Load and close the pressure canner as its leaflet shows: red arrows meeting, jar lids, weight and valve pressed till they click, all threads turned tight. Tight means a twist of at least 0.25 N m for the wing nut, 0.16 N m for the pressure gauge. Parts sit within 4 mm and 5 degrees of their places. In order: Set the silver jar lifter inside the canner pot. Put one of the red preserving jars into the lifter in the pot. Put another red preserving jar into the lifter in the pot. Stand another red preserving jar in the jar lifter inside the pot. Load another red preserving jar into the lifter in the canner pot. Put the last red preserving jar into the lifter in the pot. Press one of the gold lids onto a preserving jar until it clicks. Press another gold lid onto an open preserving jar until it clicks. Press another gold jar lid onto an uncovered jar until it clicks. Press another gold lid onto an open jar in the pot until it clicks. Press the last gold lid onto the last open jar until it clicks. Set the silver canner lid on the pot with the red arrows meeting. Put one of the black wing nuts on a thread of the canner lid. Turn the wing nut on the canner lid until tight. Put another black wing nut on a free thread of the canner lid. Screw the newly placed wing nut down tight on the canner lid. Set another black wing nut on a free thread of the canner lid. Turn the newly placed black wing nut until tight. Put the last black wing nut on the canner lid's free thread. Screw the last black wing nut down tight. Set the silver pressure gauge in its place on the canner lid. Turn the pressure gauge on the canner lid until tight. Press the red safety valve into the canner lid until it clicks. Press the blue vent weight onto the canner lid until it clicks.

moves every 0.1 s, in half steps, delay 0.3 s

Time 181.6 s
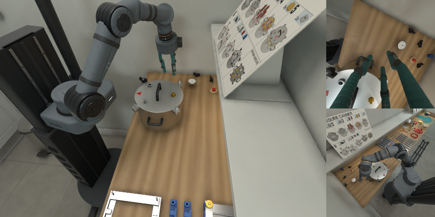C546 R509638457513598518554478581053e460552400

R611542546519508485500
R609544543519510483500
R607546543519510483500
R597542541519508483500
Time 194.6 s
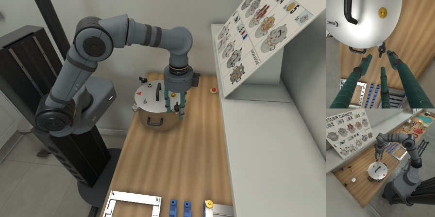C546 R510636378500600500564500577055e454551364

R457498513
R464500530
R479500541
R497500546
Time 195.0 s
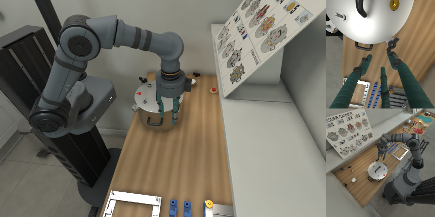C546 R502637374500600500565500576055e447549361

R517500541
R534500532
R545500513
R549500493
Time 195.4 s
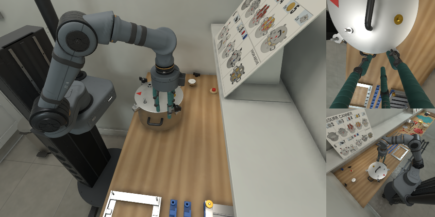C546 R499637382500600500565500576054e445547364

R546498467
R538500446e511514481
R510502449
R485498455
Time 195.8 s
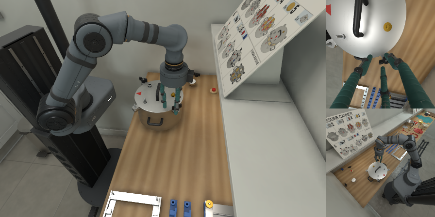C546 R507636385499600500564500577054e453550367

R468498466
R457500481
R454500501
R456500521
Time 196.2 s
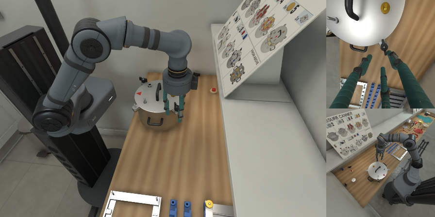C546 R508637375500600500564500577055e453551362

R473500538
R491500545
R511500545
R528500538
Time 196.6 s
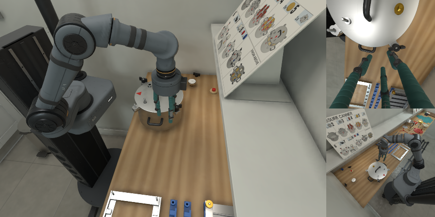C546 R499637376500600500565500576055e444548362

R541500521
R548500501
R548498477
R545498453
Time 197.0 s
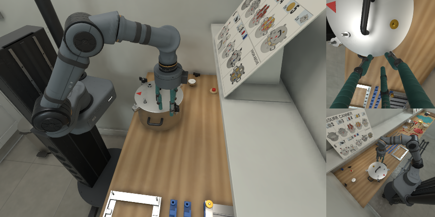C546 R503637386499600500565501576052e450550367

R520502445
R493500451
R472498462
R462500473
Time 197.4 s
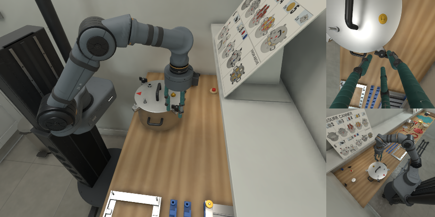C546 R510637380498600501564500577055e455551365

R456500493
R455498513
R468498534
R483502545
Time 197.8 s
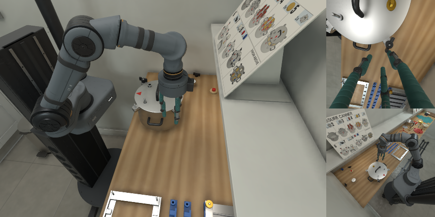C546 R503637373500600500565500576055e447548361

R505502546e512514523
R521502542
R536504526
R552500507
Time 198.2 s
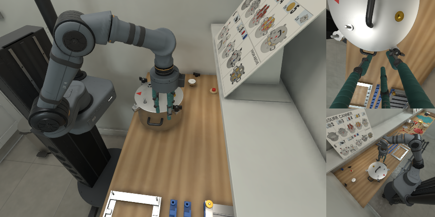C546 R499636382500600500565500576053e445548364

R561496482
R551498463
R529498452
R507498450
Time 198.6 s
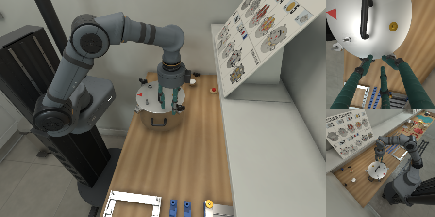C546 R505637386499600500564501577051e451551367

R485500457
R466500470
R457498489
R455500507
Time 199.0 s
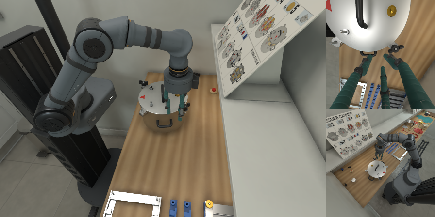C546 R509637376499600500564500576053e454551363

R466500526
R479500539
R497500544
R515500543
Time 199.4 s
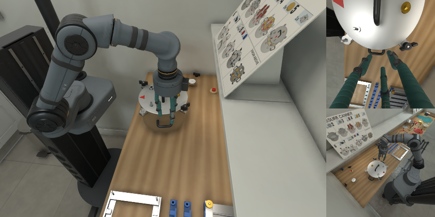C546 R499637376500600500565500576055e444548362

R532500530
R543500515
R544502495
R540502477
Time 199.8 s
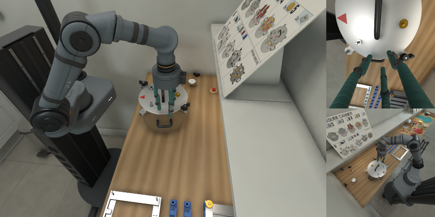C546 R502636385500600500564500576055e448549366

R523500463
R511498459
R508492466
R509484487
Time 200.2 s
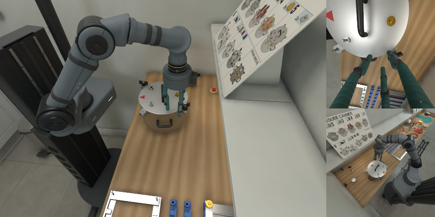C546 R509637382499600500564501577055e455551365

R502476502
R499472508
R499484520
R500498534e503508518
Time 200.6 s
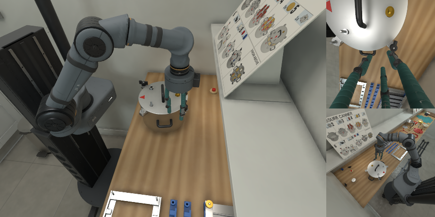C546 R511634377500600500564500577055e455551363

R497504540
R496502532
R499502518
hold
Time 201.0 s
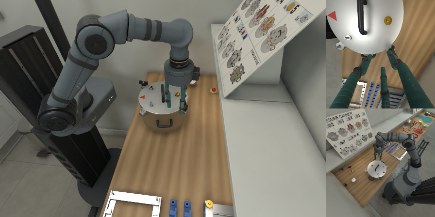C546 R510632384500600500565500576055e455551366

hold
hold
R522498505
R543498511
R545502513
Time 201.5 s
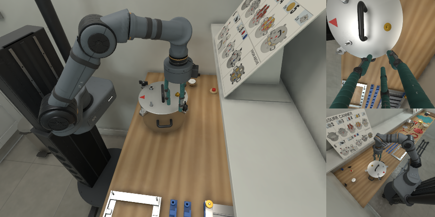C546 R510632386500600500564500576055e455551368

R533502510
R518498505
hold
hold
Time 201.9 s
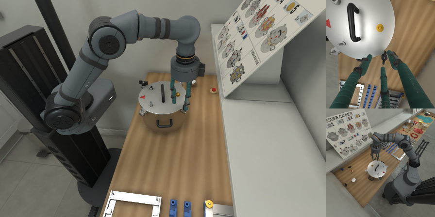C546 R518632388499600500565500576055e463554370

hold
R500500496500490500500
R502500494500482500500
R504500494500482500500
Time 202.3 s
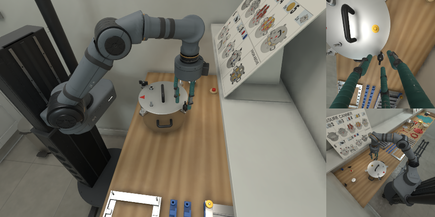C546 R519632389500600500565500576055e464554370

R504500496500484500500
hold
hold
hold
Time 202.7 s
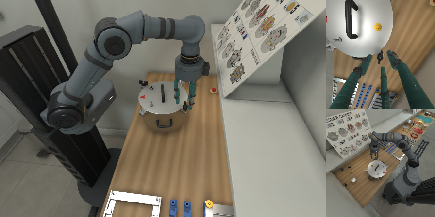C546 R520632388500600500556500583055e464554370

R500520500500500500467
R500538500
R498528500
R498508500
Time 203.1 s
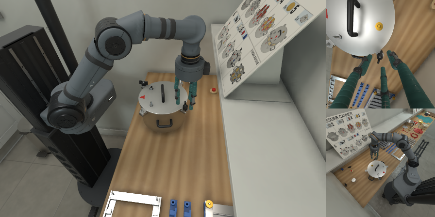C546 R520632387500600500553500585055e465554370

R500500498500500498500
R500500500500504498500
R502500500500522500500
R502500500500546500500
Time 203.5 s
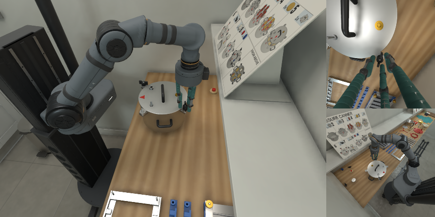C546 R520637387500600500553500585026e464555370

R502500500500572500500
R502500498500592500500
R504500498500602500500
R504500500498604498500e498516498
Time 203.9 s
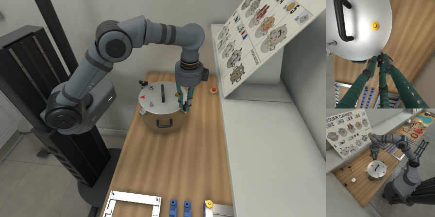C546 R520637387500600500573500569024e464556370

R504500500498602498500
R504500498498602498500
R504500498500604500500
R506500498500604500500e500514500
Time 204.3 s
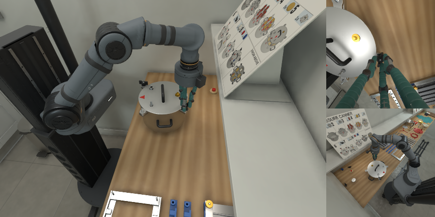C546 R519637387500600500600500499024e464558369

R506500498498602498500
R506500498498602498500
R506500498498604498500
R506500496498596498500
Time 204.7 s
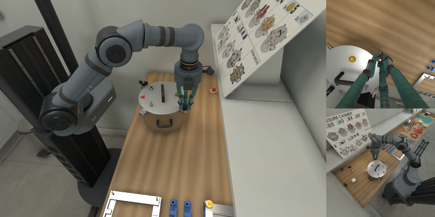C546 R519637387499600500570501428024e464560369

R506500496500558498500
R506500496500520498500e502512500
hold
hold
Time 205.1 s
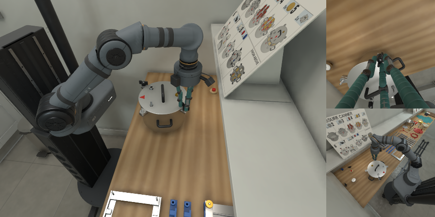C546 R519637388500600500510500401024e463562370

R506498496498500500529
R506494498
hold
R504496498500498498500
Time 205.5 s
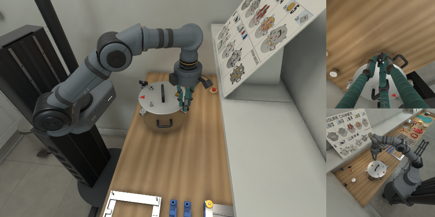C546 R519637388500600501501501400023e463563370

hold
R498500500500492500500
R498500502500456500500
R500502500500416500500
